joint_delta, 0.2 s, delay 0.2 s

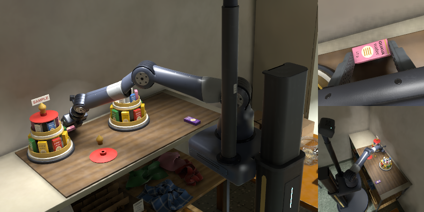R joints -40 84 26 -32 37 -129, 714 452 37, 64 12 -76, 16 -99 -1, 61. Torso joints 588. Base. Camera -922 1008 890, 76 -50 -42, -57 -82 -6

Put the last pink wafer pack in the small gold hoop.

R489428543538654683495 B500500500
